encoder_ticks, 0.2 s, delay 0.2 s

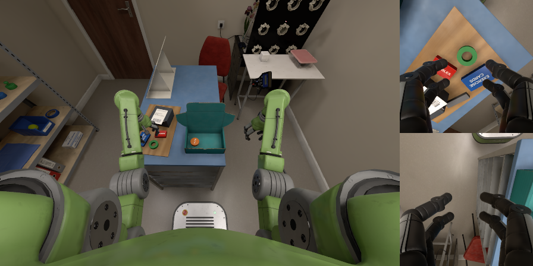R joints 13 -21 87 47 61 -149 -42, 474 -287 971, 0 0 -100, 0 100 0, 43, tips 18 -30 146, 18 30 146, -18 30 146, -18 -30 146. L joints 12 -19 82 50 62 -150 -4, 480 280 961, 0 0 -100, -59 81 0, 59, tips 19 37 147, 18 -38 147, -18 -37 146, -18 37 146. Torso joints 741. Base. Head 0 57. Camera 103 0 1575, 54 0 -84, 0 -100 0
2194,1805,3042,2586,2743,351,1571,43,18,-30,146,18,30,146,-18,30,146,-18,-30,146,2181,1834,2981,2621,2748,346,2004,59,19,37,147,18,-38,147,-18,-37,146,-18,37,146,741,0,0,2048,2049,2699

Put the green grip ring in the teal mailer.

2194,1805,3042,2586,2743,351,1571,43,18,-29,146,18,29,146,-18,29,146,-18,-30,146,2184,1864,2814,2695,2646,477,1872,60,19,38,147,18,-38,147,-18,-36,146,-18,38,146,741,0,0,2048,2049,2699
